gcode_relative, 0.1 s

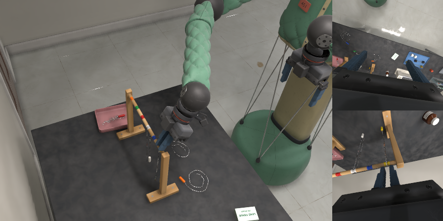R 1038 245 268, 50 -4 -87, 8 100 0, 12. L 638 376 449, 0 0 -100, 0 100 0, 110. Camera 1383 794 1145, -37 -57 -74, -86 50 4

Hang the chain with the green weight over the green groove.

T1 G91 G1 X-5.3 Y0.1 Z4.3 A0.1 B0.4 C0.8 S11.8
